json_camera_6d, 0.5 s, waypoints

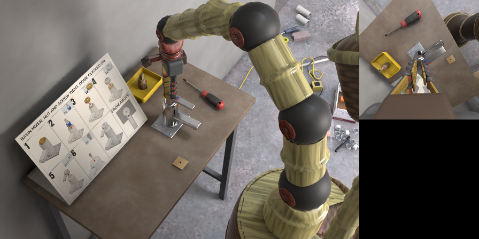R -27 -99 1689, 0 58 81, 35 76 -55, 14. Base. Camera 1493, 0 -58 -81
{"arm": {"position": [-0.027, -0.099, 1.689], "rotation": [0.938, -0.280, 0.203, 0.346, 0.762, -0.547], "gripper": 0.014}, "base": [0.000, 0.000, 0.000]}

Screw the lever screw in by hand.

{"arm": {"position": [-0.033, -0.102, 1.691], "rotation": [0.015, -0.814, 0.581, 1.000, 0.012, -0.008], "gripper": 0.014}, "base": [0.000, -0.001, 0.000]}
